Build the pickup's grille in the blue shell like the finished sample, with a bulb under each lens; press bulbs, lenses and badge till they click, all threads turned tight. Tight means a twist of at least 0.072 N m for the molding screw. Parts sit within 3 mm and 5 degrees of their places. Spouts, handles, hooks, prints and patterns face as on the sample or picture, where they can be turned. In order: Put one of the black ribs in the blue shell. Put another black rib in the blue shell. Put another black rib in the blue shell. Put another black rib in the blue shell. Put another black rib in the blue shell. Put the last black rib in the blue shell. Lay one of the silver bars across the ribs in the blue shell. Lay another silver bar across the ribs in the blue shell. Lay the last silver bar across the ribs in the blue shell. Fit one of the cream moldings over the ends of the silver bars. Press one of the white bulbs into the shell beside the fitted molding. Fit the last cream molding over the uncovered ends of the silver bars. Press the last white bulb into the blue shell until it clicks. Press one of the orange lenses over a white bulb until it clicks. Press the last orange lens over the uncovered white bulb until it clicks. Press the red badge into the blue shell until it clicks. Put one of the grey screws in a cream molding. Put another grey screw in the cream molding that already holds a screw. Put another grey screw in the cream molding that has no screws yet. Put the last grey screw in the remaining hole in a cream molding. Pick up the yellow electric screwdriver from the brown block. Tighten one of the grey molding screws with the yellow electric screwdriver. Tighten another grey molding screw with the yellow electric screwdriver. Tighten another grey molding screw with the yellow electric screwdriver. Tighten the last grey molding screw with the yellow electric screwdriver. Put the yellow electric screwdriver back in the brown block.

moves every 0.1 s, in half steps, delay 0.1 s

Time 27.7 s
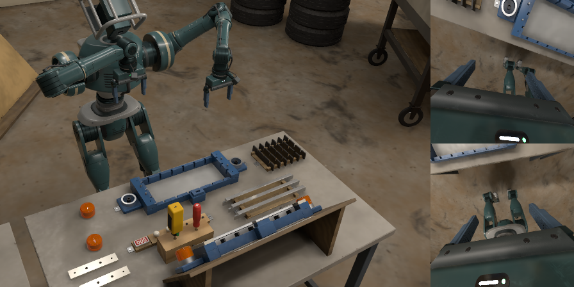C538 R432746628500600500419500442110e376705581 L519762654499600500420499440110e518694728

hold
B504500500
B514501501
B528502501
B541504502
B551505502
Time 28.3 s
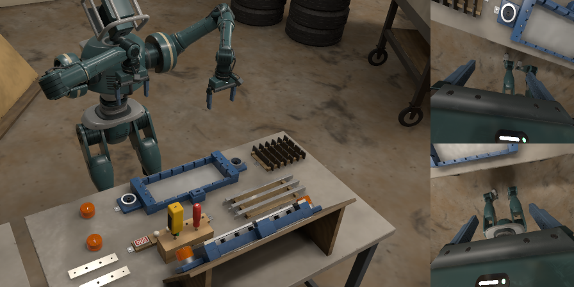C538 R438746621500600500419500441110e383705573 L526762647499600500420499440110e525694720

B559505502
B562505502
B563505503
B559505503
B553505502
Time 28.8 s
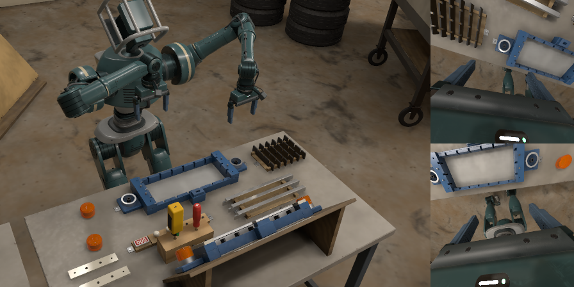C538 R461746596500600500420500440110e405705549 L548762624499600500421499439110e546694697

B543504501
B531503501
B517501501
hold
hold
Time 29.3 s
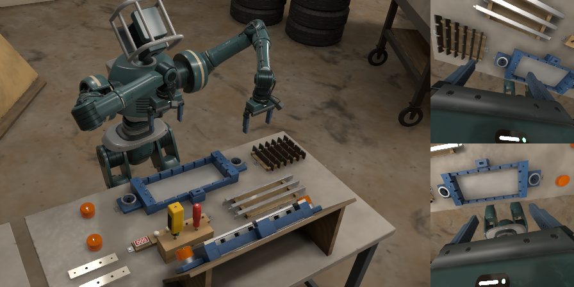C538 R471746585500600500420500440110e415705538 L558762613499600500421499439110e556694687

hold
hold
hold
hold
hold
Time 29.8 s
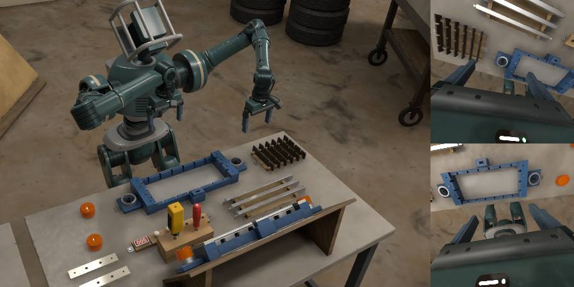C538 R470746586500600500420500440110e415705538 L558762614499600500421499439110e555694687

R493500487
R484500472
R471500447
R460502425
R453504411
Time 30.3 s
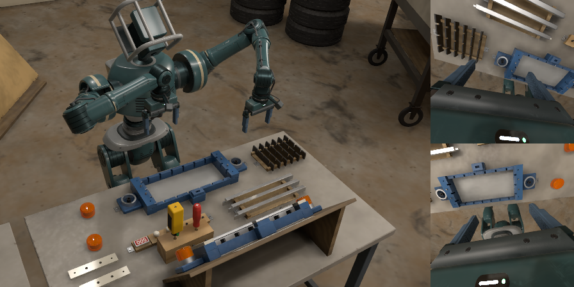C538 R465746576500600500420500440110e405709535 L558762614499600500421499439110e555694687

R448506404e409534490
R448510402e404524500
R448516402e407520508
R450520403e418526510
R451526405e430534509
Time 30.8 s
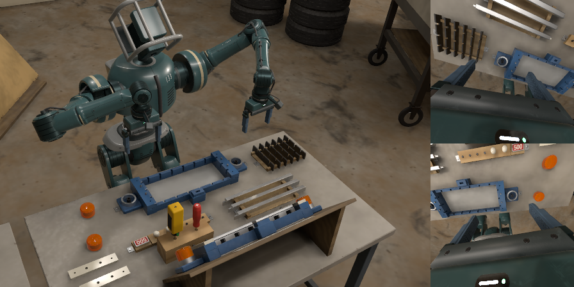C538 R452749553500600501420500440110e385715534 L558762614499600500421499439110e555694687

R452536409e438538510
R453546411
R459558419
R464572430
R472582448
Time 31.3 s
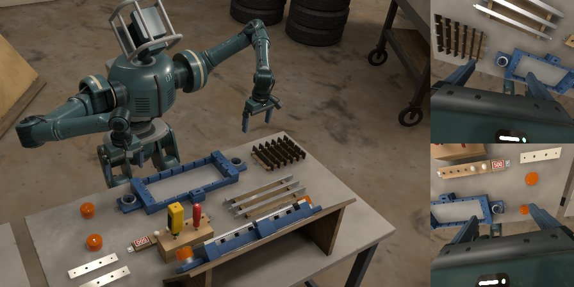C538 R439762530500600501420500440110e369725537 L558762614499600500421499439110e555694687

R481584464
R492566481499500498500
R498542494
R500520500
hold
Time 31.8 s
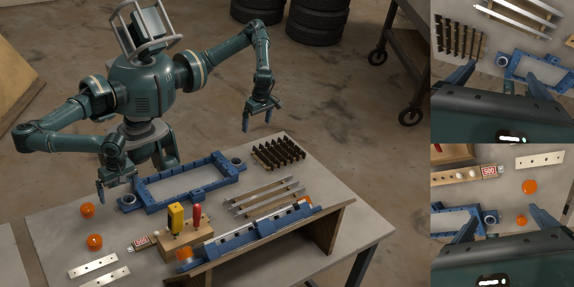C538 R436778524500600500420500440110e363732539 L558762614499600500421499439110e555694687

R500500500
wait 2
L501500502
L505498504
L509496509499498498500
L514496512499494498500e495496511
L516494515500494497500e493494515
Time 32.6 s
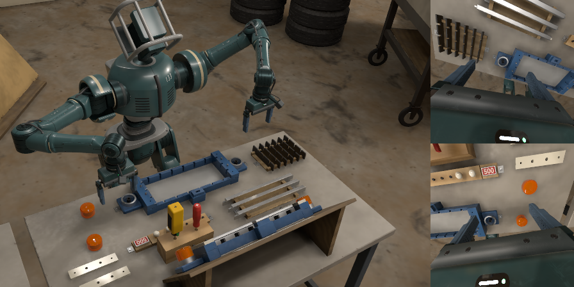C538 R436779524500600500420500440110e363732539 L559762615500600500421499438110e555694689

L521492519499494496500e491494519
L525492524499492496500e492496526
L528490529498490497500e491498529
L530490535498488497500e489498533
L533490538499488496500e488500538
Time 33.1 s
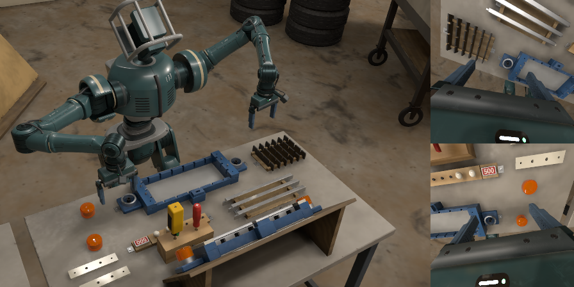C538 R436779524500600500420500440110e363732539 L564760620502600499426501433110e553693694

L532490541499488496500e488502538
L533490545498486497500e485502541
L532492548496486498500e484506546
L532496551496486498500e484510546
L530500552496486498500e484514546
